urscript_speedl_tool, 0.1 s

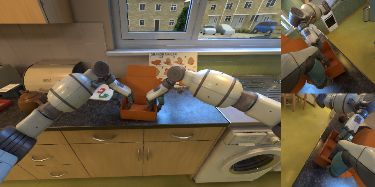R 86 452 492, 9 100 0, -99 9 7, 0, tips 22 43 153, 25 66 152, 9 57 77. L -99 435 510, 0 100 1, -100 -1 7, 30, tips 19 -28 153, 30 -82 154, 6 -75 154. Base. Head 0 34. Camera 491, 0 56 83, 100 0 0

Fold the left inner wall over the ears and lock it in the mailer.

speedl(in_tool([0.000, 0.000, 0.000, 0.00, 0.00, 0.00]), a=5) # right
rq_move(255) # right
set_thumb([0.000, 0.000, 0.000]) # right
set_index([0.000, 0.000, 0.000]) # right
set_middle([0.000, 0.000, 0.000]) # right
speedl(in_tool([-0.005, -0.004, -0.039, 0.00, 0.00, 0.00]), a=5) # left
rq_move(191) # left
set_thumb([0.000, 0.000, 0.000]) # left
set_index([0.000, 0.000, 0.000]) # left
set_middle([0.000, 0.000, 0.000]) # left
set_base([0.000, 0.000, 0.00])
set_head([0.00, 0.00])
